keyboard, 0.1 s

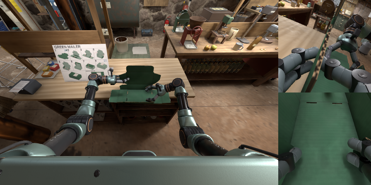R 68 593 425, -82 57 6, 1 -9 100, 65, tips 0 -42 145, 12 41 146, -12 39 146. L -79 490 491, 98 11 13, 16 -31 -94, 0, tips 0 -5 139, 12 -15 144, -12 -23 145. Base. Head 0 53. Camera 1485, 0 80 60, 100 0 0

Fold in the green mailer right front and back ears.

R> d19 r3 z2
